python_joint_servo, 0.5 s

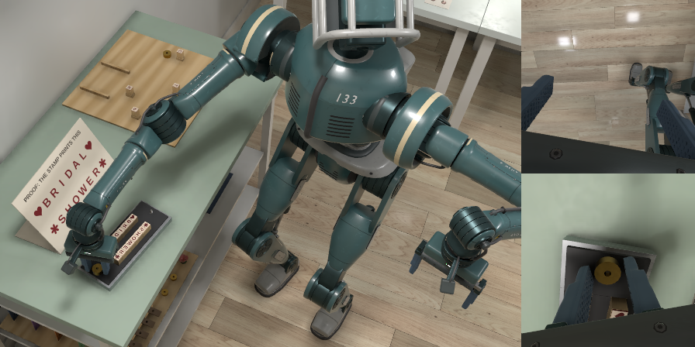R joints 67 14 -55 31 -126 84 -19, 633 -250 41, 1 -1 -100, 50 -87 1, 34. L joints -42 84 68 120 100 -115 27, 296 433 302, 0 0 -100, 0 -100 0, 110. Torso joints 380. Base. Camera 1044 499 1456, -50 -35 -79, -63 78 5
right.servo_j([1.173, 0.252, -0.961, 0.538, -2.198, 1.469, -0.326])
right.gripper.move(0.034)
left.servo_j([-0.729, 1.466, 1.191, 2.096, 1.741, -2.006, 0.473])
left.gripper.move(0.110)
torso.move(0.380)
base.move(0.000, 0.000, 0.000)

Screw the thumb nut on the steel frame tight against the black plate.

right.servo_j([1.186, 0.265, -1.025, 0.544, -2.134, 1.454, -0.951])
right.gripper.move(0.012)
